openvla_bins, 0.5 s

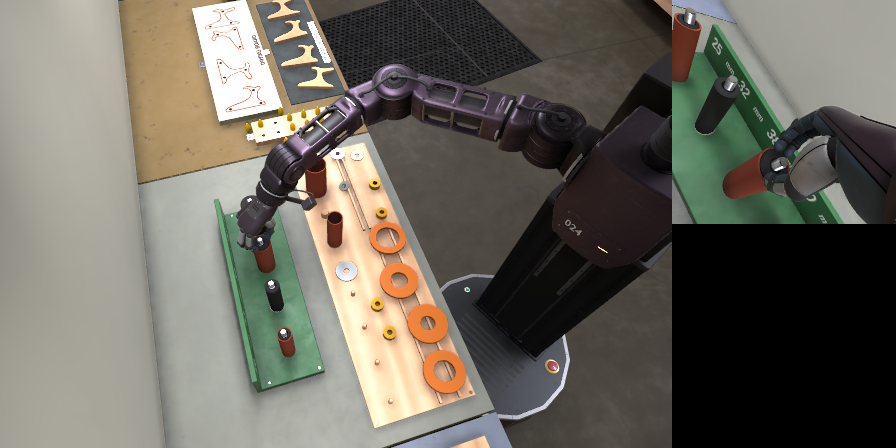R -164 37 1029, -1 53 85, -76 55 -35, 25, tips 13 21 104, 20 59 105, 5 59 105, -8 34 56, -18 33 50. Base. Camera 1028, 1 -52 -85

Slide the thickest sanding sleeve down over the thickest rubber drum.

145 82 122 128 128 128 192 127 116 128 128 142 128 128 142 127 128 128 128 128 128 128 128 128 128
